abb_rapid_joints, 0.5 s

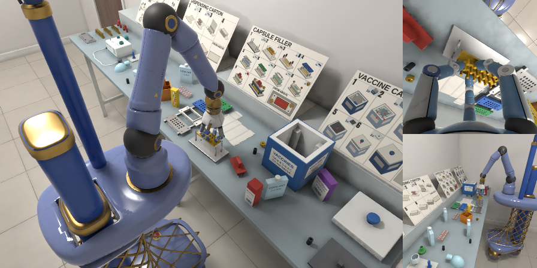R joints -34 24 -28 134 29 26 -113, 390 54 90, 2 2 -100, -9 100 2, 24, tips 0 -19 145, 18 10 145, -18 9 146. Torso joints 562. Base. Camera -159 -570 906, 44 57 -69, 79 -62 0
MoveAbsJ [-33.6,24.4,-28.0,133.5,28.9,25.9,-113.4], vmax, fine, tool0;
g_MoveTo 24.1;
Set_thumb [0.0,-19.4,145.1];
Set_index [17.6,9.5,145.2];
Set_middle [-18.5,9.5,145.5];
Set_torso [561.6];
Set_base [0.0,0.0,0.0];

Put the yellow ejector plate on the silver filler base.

MoveAbsJ [-27.0,30.0,-20.5,133.5,34.8,19.7,-119.0], vmax, fine, tool0;
g_MoveTo 9.5;
Set_thumb [0.0,-5.1,138.5];
Set_index [-0.8,-0.9,135.2];
Set_middle [1.3,-2.4,133.8];
Set_base [0.1,-0.2,0.0];
